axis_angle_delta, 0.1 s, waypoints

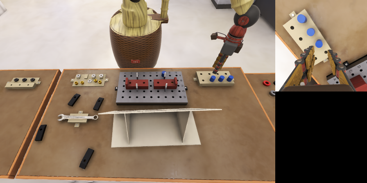R 382 456 129, 0 -1 -100, 86 -51 0, 35. Base. Camera 958 61 709, -59 -4 -81, -2 100 -4

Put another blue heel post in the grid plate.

position: 0.2 1.0 -1.8; rotation: 0.85 0.06 0.53 0.8
base: 0.0 -0.1 0.0
